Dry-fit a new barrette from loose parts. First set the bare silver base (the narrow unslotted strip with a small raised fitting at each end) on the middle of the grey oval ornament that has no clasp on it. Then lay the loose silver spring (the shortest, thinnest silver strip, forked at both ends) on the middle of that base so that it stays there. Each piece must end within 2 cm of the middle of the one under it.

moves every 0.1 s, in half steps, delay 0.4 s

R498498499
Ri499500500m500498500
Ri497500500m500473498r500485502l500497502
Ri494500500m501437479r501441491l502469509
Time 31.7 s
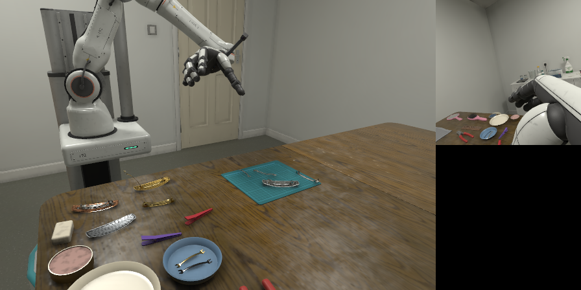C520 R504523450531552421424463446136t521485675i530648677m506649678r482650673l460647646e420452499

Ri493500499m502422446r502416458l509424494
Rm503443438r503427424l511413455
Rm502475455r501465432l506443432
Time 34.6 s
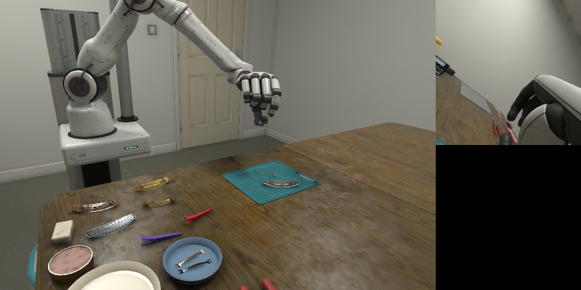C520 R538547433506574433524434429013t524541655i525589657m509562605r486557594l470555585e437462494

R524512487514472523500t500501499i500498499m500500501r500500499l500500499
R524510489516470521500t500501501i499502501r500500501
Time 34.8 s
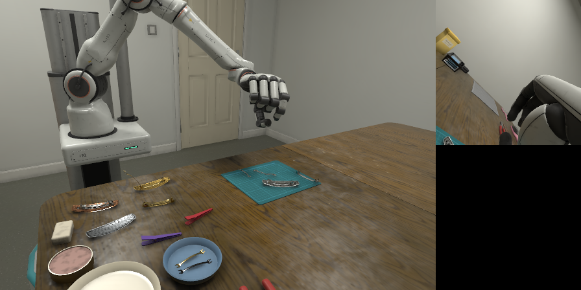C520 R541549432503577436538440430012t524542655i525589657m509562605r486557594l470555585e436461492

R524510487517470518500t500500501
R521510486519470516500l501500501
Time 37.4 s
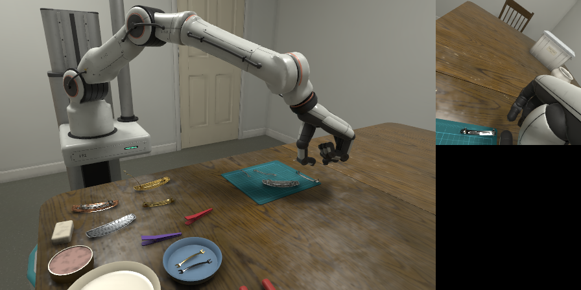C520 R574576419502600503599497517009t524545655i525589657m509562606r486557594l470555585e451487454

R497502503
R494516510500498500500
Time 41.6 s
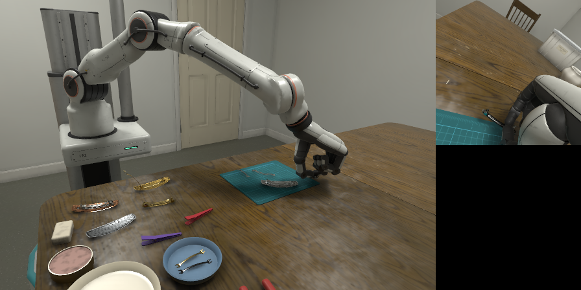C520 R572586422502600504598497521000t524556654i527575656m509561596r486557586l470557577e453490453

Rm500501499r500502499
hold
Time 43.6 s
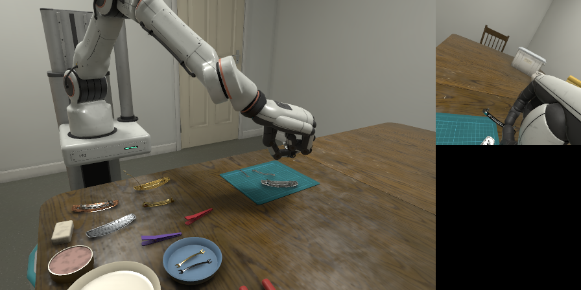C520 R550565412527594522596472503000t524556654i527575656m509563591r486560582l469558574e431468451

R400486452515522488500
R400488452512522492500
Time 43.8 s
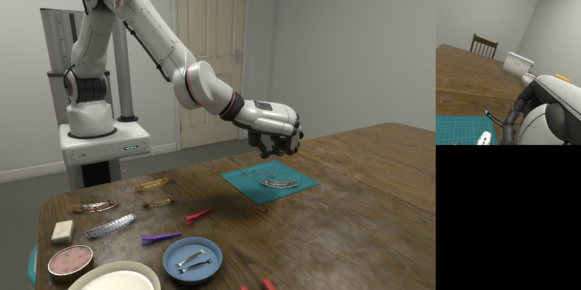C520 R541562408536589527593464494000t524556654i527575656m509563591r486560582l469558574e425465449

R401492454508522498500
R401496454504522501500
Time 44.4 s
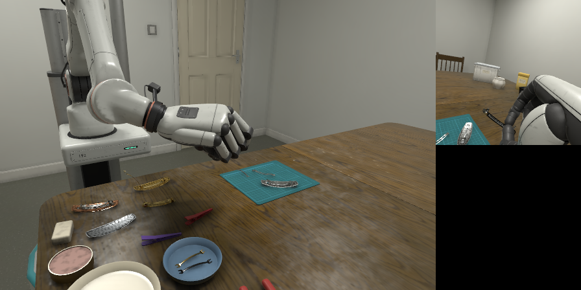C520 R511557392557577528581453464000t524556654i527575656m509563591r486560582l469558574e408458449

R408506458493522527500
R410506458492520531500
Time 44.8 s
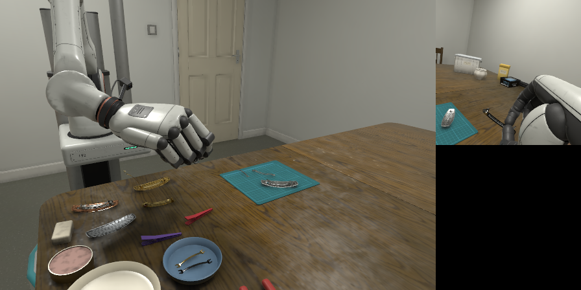C520 R490558382556581518577458451000t524556654i527575656m509563591r486560582l469558574e399453454

R419516462493518535500
R421520461495516535500
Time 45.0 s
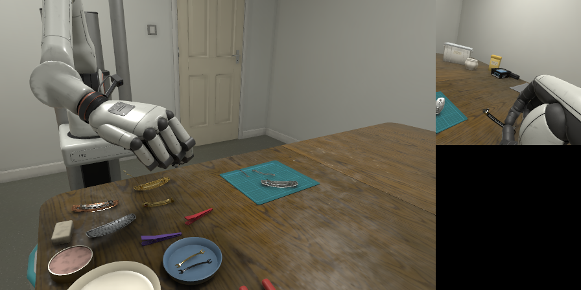C520 R480559377550586512576464446000t524556654i527575656m509563591r486560582l469558574e395451458

R421526461495516535500
R419532460495516535500
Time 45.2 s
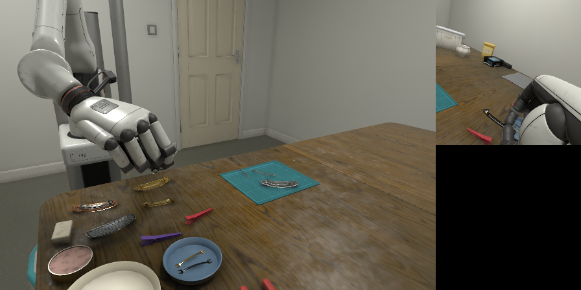C520 R471560372540591507575471441000t524556654i527575656m509563591r486560582l469558574e393449461

R431532467495512528500
R448530475497506519500
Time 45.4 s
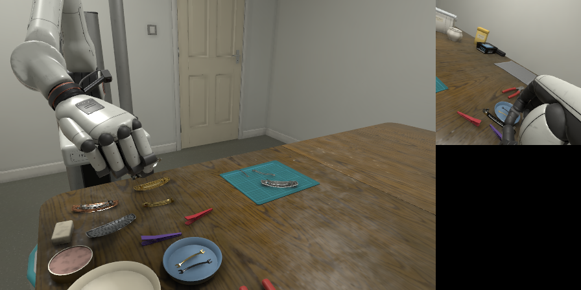C520 R461562368530595502574479436000t524556654i527575656m509563591r486560582l469558574e392448464

R464526483499504513500
R477520490
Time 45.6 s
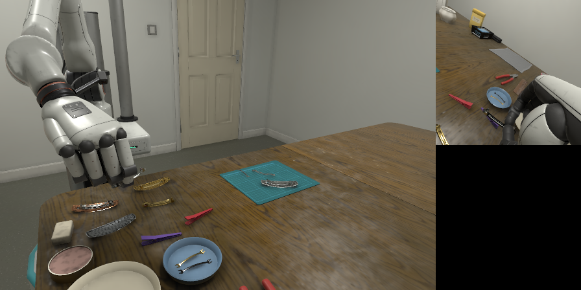C520 R452565364518598500572486432000t524556654i527575656m509563591r486560582l469558574e391448464

R488510495
R496502499499500502500
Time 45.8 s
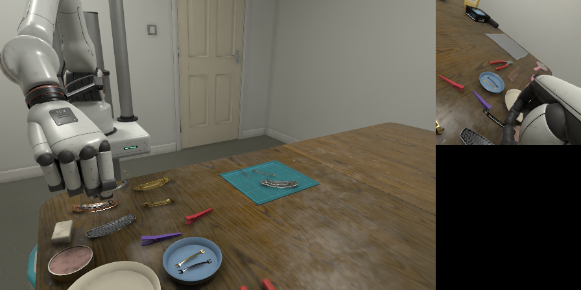C520 R444569360508600498570493429000t524556654i527575656m509563591r486560582l469558574e391449463

hold
hold
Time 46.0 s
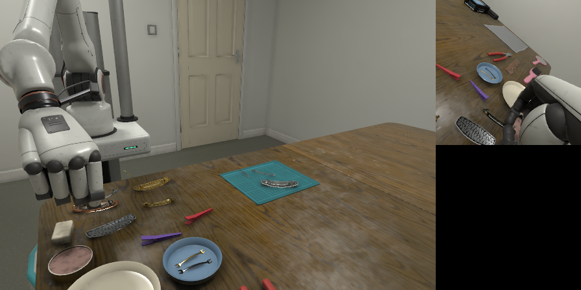C520 R440572358504600498569496428000t524556654i527575656m509563591r486560582l469558574e391449461

hold
hold
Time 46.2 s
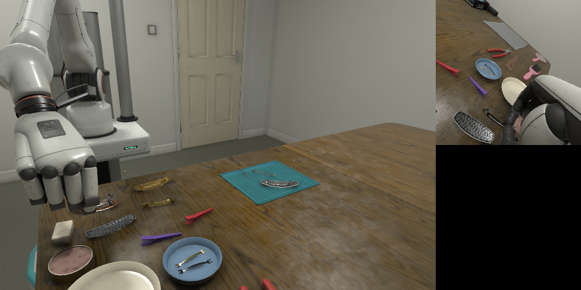C520 R438574357503600498569496427000t524556654i527575656m509563591r486560582l469558574e391450460

hold
R501500502
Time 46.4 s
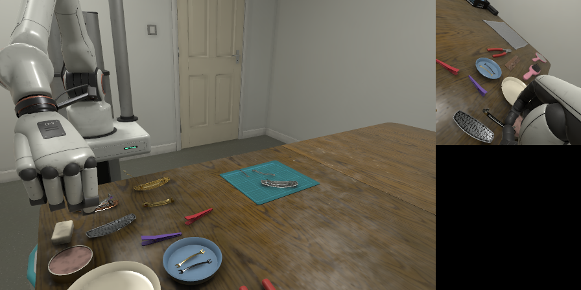C520 R438574357502600498569497427000t524556654i527575656m509563591r486560582l469558574e391450460

hold
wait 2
R510520514500508500500
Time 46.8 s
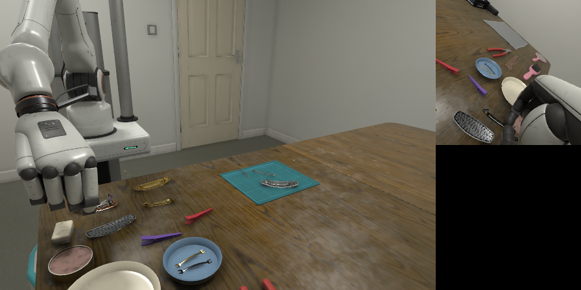C520 R438574357502600498569497427000t524556654i527575656m509563591r486560582l469558574e391450460

R519542526500516500500
R521552532500516500500
R515548525498512501500
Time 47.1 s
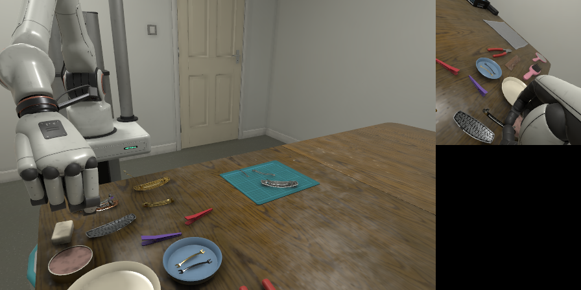C520 R438574357502600498569497427000t524556654i527575656m509563591r486560582l469558574e391450460

R509540516498508501500
R503530510
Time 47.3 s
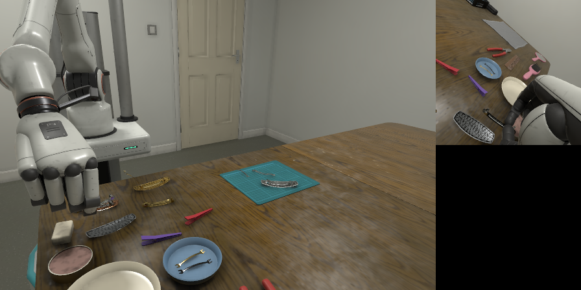C520 R439575358502600498567497426000t524556654i527575656m509563591r486560582l469558574e392450460

R499520504
R499516502
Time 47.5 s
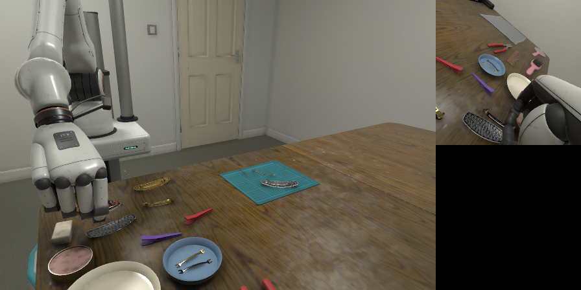C520 R442581361502600498562497422000t524556654i527575656m509563591r486560582l469558574e393450459

R500510500
R500508500
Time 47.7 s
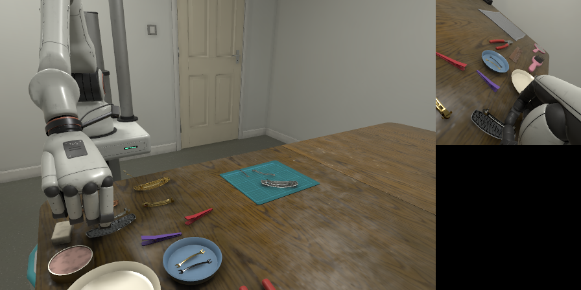C520 R443586363502600497560497420000t524556654i527575656m509563591r486560582l469558574e395451458

hold
hold
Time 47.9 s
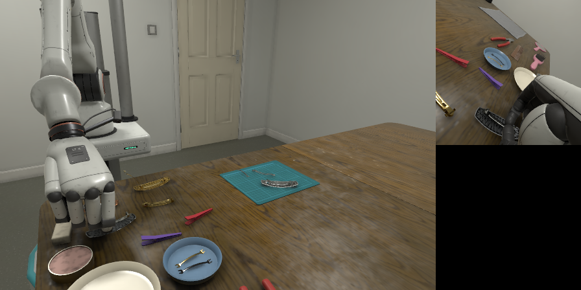C520 R443589363502600497559497420000t524556654i527575656m509563591r486560582l469558574e395451457

Rt500503499
Rt500501500i500500499m500500503r500499502l501499502
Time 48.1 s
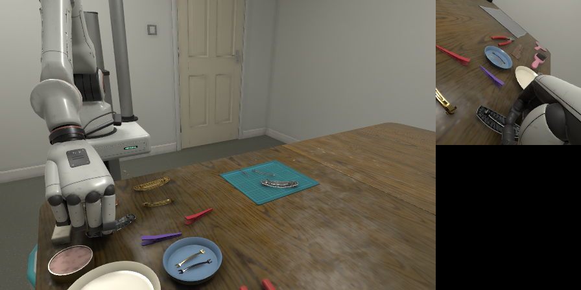C520 R443590363502600497559497420000t524556654i527575656m509563591r486560582l469558574e396452456

Rt500497500i499505500m500501506r500500505l500499502
Rt500494501i499508501m500496509r500499505l501498508
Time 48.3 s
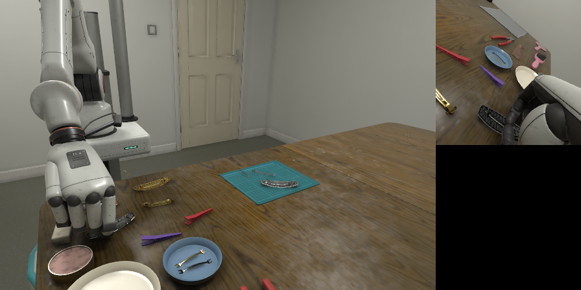C520 R443590363502600497559496420000t524556654i527575656m509563591r486560582l469558574e396452455

Rt500493501i499508501m500499510r500496506l500499505
Rt500493501i499507501r500496506
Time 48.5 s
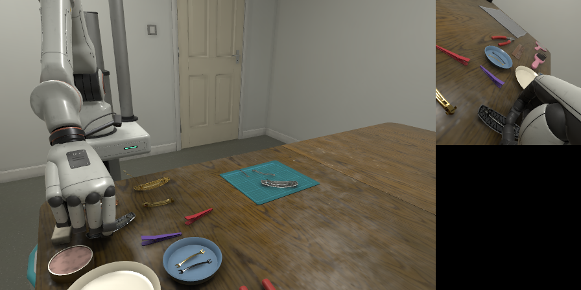C520 R443590363502600497559496420000t524556654i527575656m509563591r486560582l469558574e396452455

Rt500495501i499505501m499502505r500498505l500500503
Rt500496501m499500503
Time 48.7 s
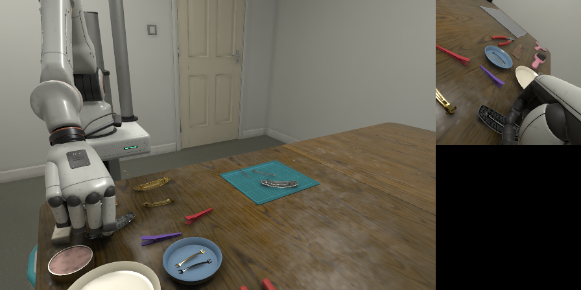C520 R443591363502600497559496420000t524556654i526576656m509563594r486559584l469557576e396452455

Rt500497502r500501502
R498498501r500501502l501499502
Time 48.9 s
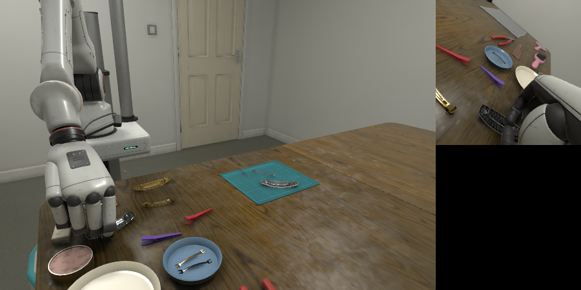C520 R443590363502600497559496420000t524553654i526581656m509560601r486558588l469556581e396452455

R499492502t500502500i500500501m500500499r500501501l501499501
R499488502t500505499i500497499m500500496r500501497l501500497
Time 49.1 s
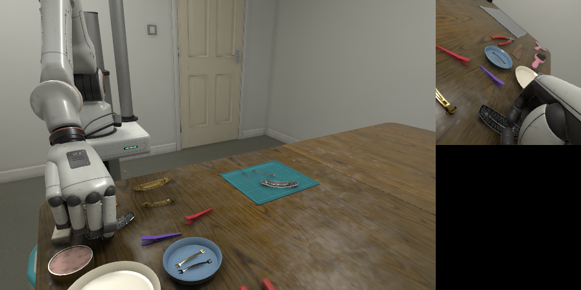C520 R443590363502600497559496420002t524550654i526584656m509562604r486555591l469556582e396452455

R500482500t500506498m500499495r500500496
R500476500m500500495r500500496l501501496
